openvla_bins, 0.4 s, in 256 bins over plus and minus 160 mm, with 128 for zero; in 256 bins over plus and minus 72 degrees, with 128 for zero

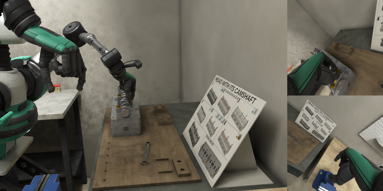R -175 -22 603, 5 97 25, 100 -6 6, 30, tips 15 16 125, 15 78 126, 6 44 74, -10 40 66, -22 39 59. L -56 13 1160, 7 95 30, -37 31 -88, 1, tips 15 -35 125, 16 -58 125, 7 -45 63, -10 -42 56, -22 -41 51. Base. Camera 1341, -5 -97 -26

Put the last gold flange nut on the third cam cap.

128 128 128 128 128 128 81 128 128 128 128 128 128 128 128 128 128 128 128 128 128 128 128 129 130 128 127 127 0 128 128 128 128 128 128 128 128 128 128 128 128 128 128 128 128 128 128
